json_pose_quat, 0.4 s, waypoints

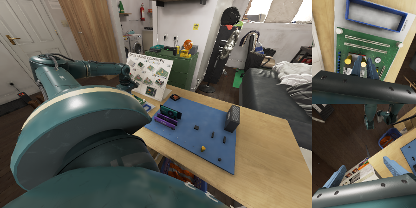R 328 -269 295, 1 1 -100, 0 100 1, 110. L 228 651 65, -1 1 -100, -96 -30 1, 17. Base. Head 57 40. Camera 75 71 498, 42 64 -64, 84 -54 0
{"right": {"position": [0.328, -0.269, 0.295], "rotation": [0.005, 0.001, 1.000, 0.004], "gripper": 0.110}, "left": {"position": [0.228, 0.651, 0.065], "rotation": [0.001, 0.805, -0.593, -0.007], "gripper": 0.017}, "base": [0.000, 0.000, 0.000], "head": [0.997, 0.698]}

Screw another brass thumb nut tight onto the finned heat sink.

{"right": {"position": [0.329, -0.268, 0.295]}, "left": {"position": [0.227, 0.651, 0.065], "rotation": [0.002, 0.701, -0.713, -0.007], "gripper": 0.000}}
